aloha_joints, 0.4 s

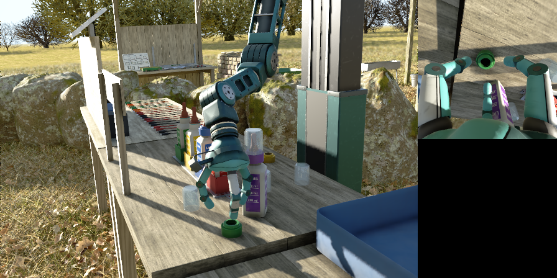R joints -39 22 62 30 -56 129, 413 332 871, -1 -1 -100, -17 -98 1, 69, tips 0 -42 152, 37 22 152, -37 21 152. Torso joints 836. Base. Camera 741 1091 1250, -34 -90 -26, -93 37 -5
[-0.689, 0.384, 1.077, 0.523, -0.974, 2.245, 0.46, 0.000, -0.042, 0.152, 0.037, 0.022, 0.152, -0.037, 0.021, 0.152, 0.836, 0.000, 0.000, 0.000]

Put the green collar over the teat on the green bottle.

[-0.697, 0.397, 0.979, 0.562, -0.898, 2.186, 0.47, 0.000, -0.042, 0.152, 0.038, 0.022, 0.152, -0.036, 0.021, 0.152, 0.836, 0.000, 0.000, 0.000]
